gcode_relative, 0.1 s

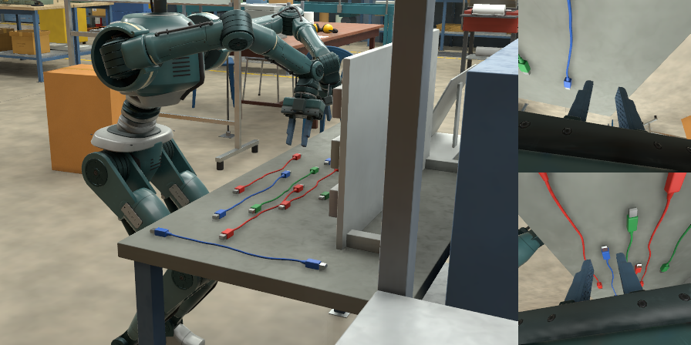R 444 29 84, 0 -46 -89, 100 0 0, 34. L 444 370 87, 0 47 -88, -100 -1 0, 34. Base. Camera 1115 -1689 555, -40 87 -29, 91 42 0

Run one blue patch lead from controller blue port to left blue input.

M100 (base) 7.0 15.5 -0.3
